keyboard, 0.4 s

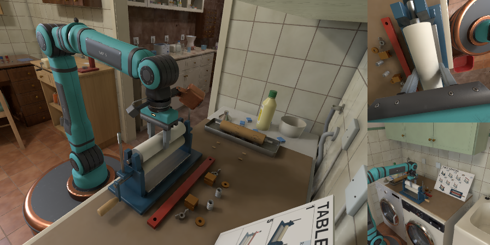R -56 361 507, 0 100 0, -82 0 58, 49. Base. Camera 510, 3 49 87, 100 -7 0

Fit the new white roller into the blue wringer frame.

> z15
